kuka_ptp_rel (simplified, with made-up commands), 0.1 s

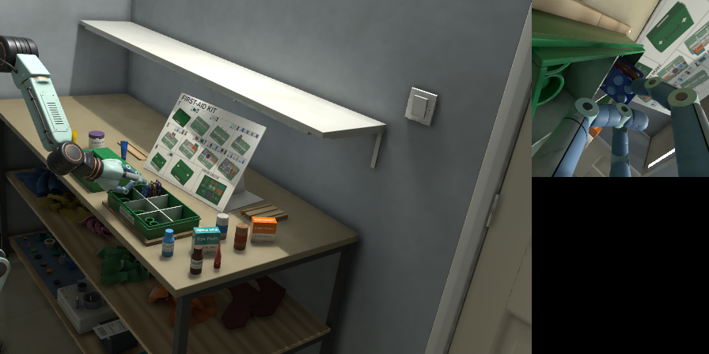R joints 74 71 64 88 64 -133, 360 -620 72, 89 -2 -45, 45 2 89, 28, tips 0 21 118, 18 11 147, -20 11 148. Torso joints 286. Base. Camera -393 -2008 779, 62 69 -38, 77 -62 14

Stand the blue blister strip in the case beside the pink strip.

PTP_REL {A1 0.05, A2 -0.04, A3 0.05, A4 -0.03, A5 0.03, A6 -0.02}
GRIP(13.0)
SET_middle({middle_x -1.3, middle_y 0.4, middle_z 0.7})
